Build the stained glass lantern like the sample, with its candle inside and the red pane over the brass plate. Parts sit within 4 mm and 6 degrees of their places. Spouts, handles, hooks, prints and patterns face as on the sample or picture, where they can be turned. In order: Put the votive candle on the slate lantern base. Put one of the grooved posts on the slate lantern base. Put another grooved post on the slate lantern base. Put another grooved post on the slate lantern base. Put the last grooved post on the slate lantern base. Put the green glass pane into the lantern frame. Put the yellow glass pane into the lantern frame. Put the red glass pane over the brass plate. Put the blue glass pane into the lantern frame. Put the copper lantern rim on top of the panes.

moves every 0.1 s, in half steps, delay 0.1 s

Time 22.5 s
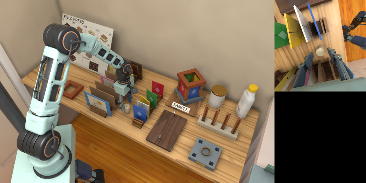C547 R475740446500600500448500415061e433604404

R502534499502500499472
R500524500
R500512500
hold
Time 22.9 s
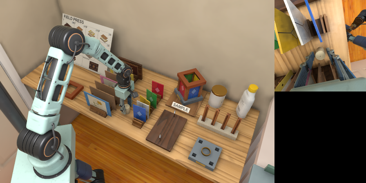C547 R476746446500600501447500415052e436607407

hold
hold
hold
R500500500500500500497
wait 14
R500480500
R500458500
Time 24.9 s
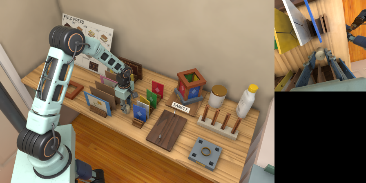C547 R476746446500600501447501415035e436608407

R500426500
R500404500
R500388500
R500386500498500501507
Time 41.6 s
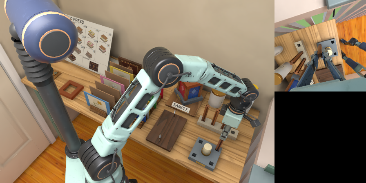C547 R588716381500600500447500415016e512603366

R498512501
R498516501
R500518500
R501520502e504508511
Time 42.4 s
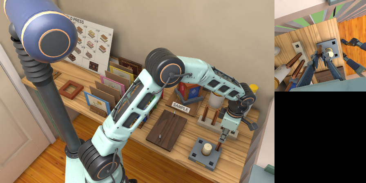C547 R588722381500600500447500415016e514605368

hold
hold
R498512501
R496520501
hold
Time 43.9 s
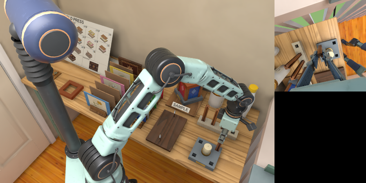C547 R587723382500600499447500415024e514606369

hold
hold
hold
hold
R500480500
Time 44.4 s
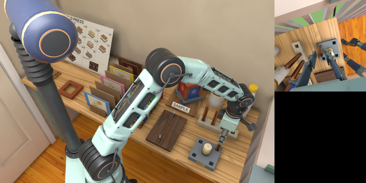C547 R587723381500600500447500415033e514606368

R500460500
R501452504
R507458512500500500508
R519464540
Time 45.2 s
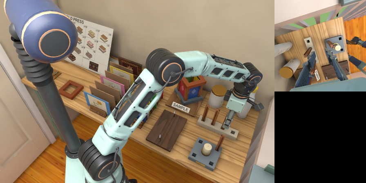C547 R595710397500600500448500415041e515609372

R537506576
R523514545
R510520520
R504514505502498499500
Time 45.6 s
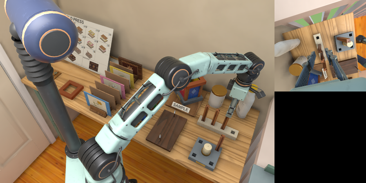C547 R602711411500600499448499415041e522622379

hold
hold
hold
hold
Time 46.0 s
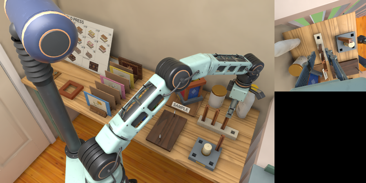C547 R602713411500600500449500414041e523623379

R500516500
R500534500
R500546500
R499542498500500500460
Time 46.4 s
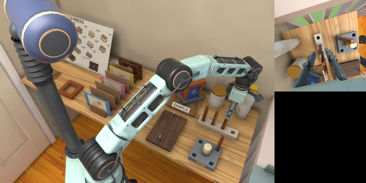C547 R602717411500600500449500414041e523624379

R499530498
R500514500
hold
R500500500
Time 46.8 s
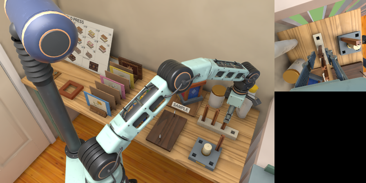C547 R602723411500600500449500414039e524626380

hold
hold
hold
hold
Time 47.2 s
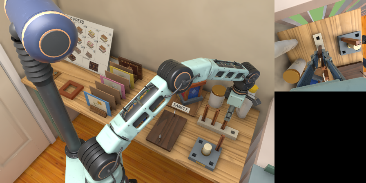C547 R602723411500600500449500414016e524626380

R500482500
R500460500500496500500
R497434499502484499500
R491416493500468500500
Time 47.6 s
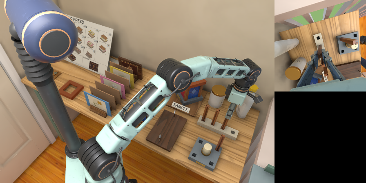C547 R602717411500600500451500413016e524624380

R478400483500454500500
R465398470500446500500
R447406456499444503500
R432420445499442503500
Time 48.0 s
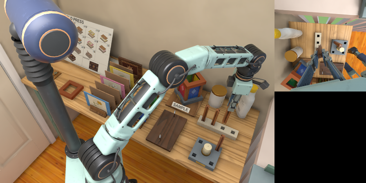C547 R596696406501600501484501401016e518612373

R421444434499442503500
R415466428499442503500
R411492424499442503500
R410516425499442503500
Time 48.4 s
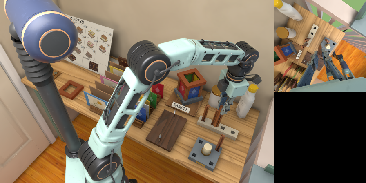C547 R579685392501600501528501404016e502594360

R419542432499444503500
R431564443498446501500
R447584456498446501500
R462594467499448503500e508504503
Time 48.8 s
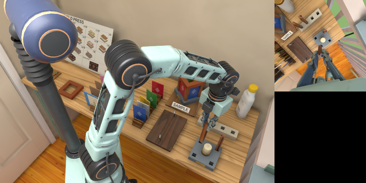C547 R563696378501600501565500424016e490586349

R478588481499456503500
R491568493500466500500
R497546497500482500500
R499528498500494500500
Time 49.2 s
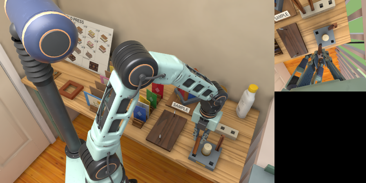C547 R558713374500600500584501446016e494588350

R500512500
hold
hold
hold
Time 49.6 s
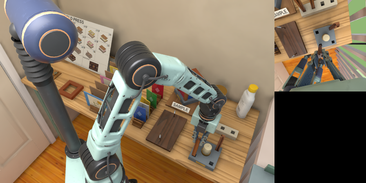C547 R558715374500600500585501447016e496589351

hold
R503504501
R506508500
R504512500
R502514499
R499518498
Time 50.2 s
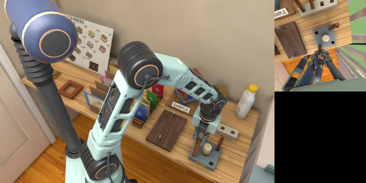C547 R559717374499600500585501447016e497589352

R500520500
R500522500
R500524500
hold
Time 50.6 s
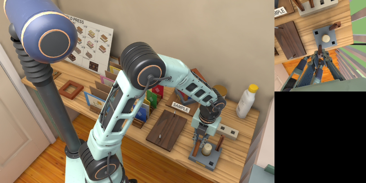C547 R559720374500600500585501447016e499590353

hold
hold
R497516499
R497524499
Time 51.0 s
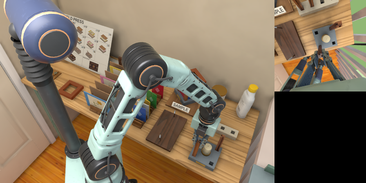C547 R559722374500600500585501447016e500591353

R497522499
R497514499
hold
hold
R497506499
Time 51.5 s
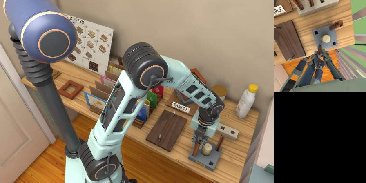C547 R559723374500600501585500447016e500591353

R497500499
hold
hold
hold
R500498500
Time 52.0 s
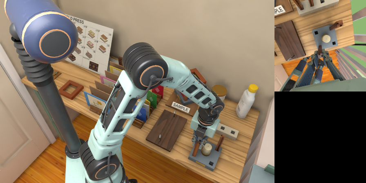C547 R559723374500600501585500447016e500591353

R500498500501500502517
hold
hold
hold
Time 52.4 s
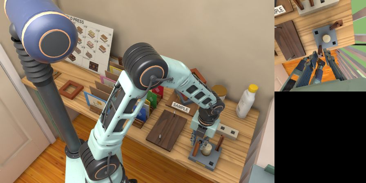C547 R559723374500600501585501447033e500591353

R500502500
hold
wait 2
R500482500
R500460500
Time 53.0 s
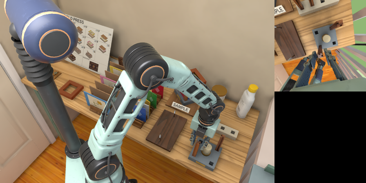C547 R559723374500600501585501447033e500591353

R503434503
R507416508500500500508
R517410523
R528414541498500501500
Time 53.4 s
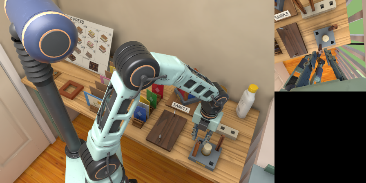C547 R559712375500600501585501447033e494587350

R544426560
R557440577
R565462587500498500500
R568482594
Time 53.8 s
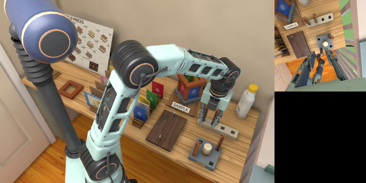C547 R566694385500600500585500447041e495589353

R569504598
R568524594
R558546581
R549562567
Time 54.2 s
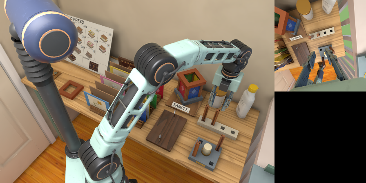C547 R581691404499600500585501448041e509600365

R535572547501498497500
R521576528
R509562514e512526521
R504544505
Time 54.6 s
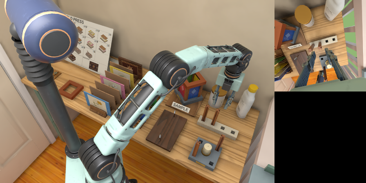C547 R590705417499600500586500448041e519613373

R500522500
hold
hold
hold
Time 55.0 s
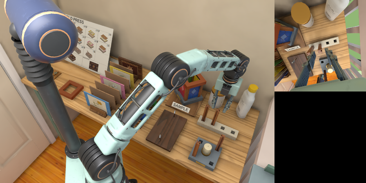C547 R591713418500600500586500448041e519615375

hold
R500516500
R498534501
R498546501
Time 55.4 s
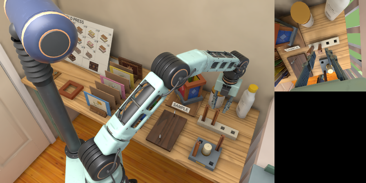C547 R591715418500600500586500448041e520615375

R499544498498500501460
R499530498
R500514500
hold
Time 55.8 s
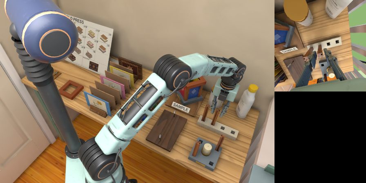C547 R591722418500600499586500448026e521618376

hold
hold
hold
hold
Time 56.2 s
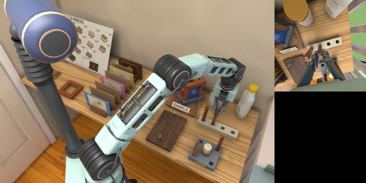C547 R591723418500600500586500448016e521619376

R500482500
R499462498
R492458490
R483464477500502500500
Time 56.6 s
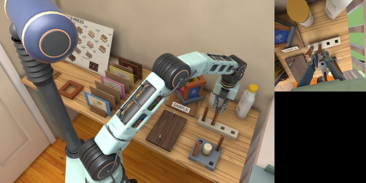C547 R590718417500600500586500448016e521617376

R463470452
R443474428
R429482414
R429490414
